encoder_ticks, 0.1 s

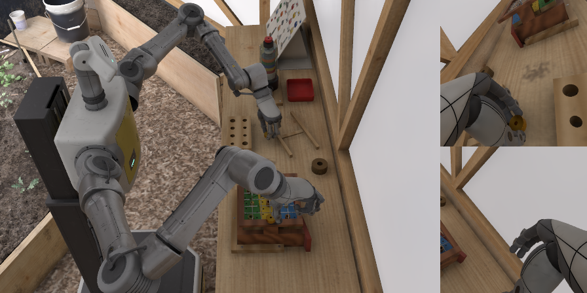R joints 65 85 -32 111 93 -80 24, 612 -383 342, 0 0 -100, 94 34 0, 66, tips 12 10 134, 25 92 135, 7 92 135, -11 43 71. L joints 71 79 -86 122 84 -32 1, 578 254 33, 0 0 -100, -53 85 0, 20, tips 15 -31 134, 26 -67 136, 7 -67 135, -10 -43 65. Torso joints 646. Base. Camera 517 -1117 1268, -7 73 -69, 100 3 -7
2789,3020,1686,3307,3104,1136,2323,66,12,10,134,25,92,135,7,92,135,-11,43,71,2852,2951,1068,3435,3002,1688,2056,20,15,-31,134,26,-67,136,7,-67,135,-10,-43,65,646,0,0,2048

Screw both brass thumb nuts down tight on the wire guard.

2789,3019,1686,3306,3104,1136,2322,66,12,10,134,25,92,135,7,92,135,-11,44,71,2845,2930,1088,3484,2823,1647,2307,5,16,-40,132,25,-61,134,7,-64,134,-10,-44,62,646,0,0,2048
